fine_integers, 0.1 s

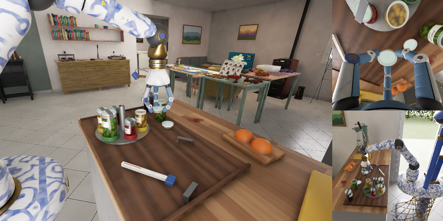R 564 65 136, 1 -1 -100, 100 9 1, 41, tips 0 -29 146, 24 14 146, -25 14 146. Base. Camera 244 -432 366, 54 75 -38, 81 -58 3
56449,6540,13569,21128,23120,29,4105,0,-2903,14612,2428,1365,14590,-2480,1445,14612,0,0,0

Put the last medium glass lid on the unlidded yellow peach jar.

54780,10937,13545,21686,22716,8,2610,0,-1902,14252,1189,640,14041,-1157,666,14053,12,13,-2
